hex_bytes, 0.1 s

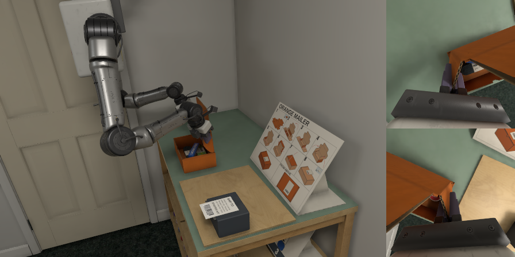R 2 567 1129, 31 90 29, 73 -3 -68, 2. L -63 567 1381, 41 91 -10, -31 3 -95, 2. Base. Camera 727, -4 41 91, 99 10 0

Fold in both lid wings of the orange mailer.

7EC7D48037898308EFFFF7EE83280487A831710FFF800800800
